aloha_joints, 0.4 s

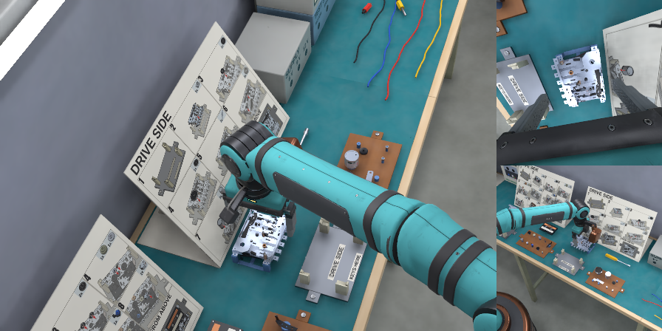R joints 9 9 99 0 71 63, 732 -103 862, 0 0 -100, 95 31 0, 110. Camera 178 419 2014, 45 -42 -79, -77 -63 -10
[0.151, 0.163, 1.730, -0.002, 1.243, 1.106, 1.00]

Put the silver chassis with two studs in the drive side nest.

[0.151, 0.178, 1.772, -0.002, 1.187, 1.107, 1.00]
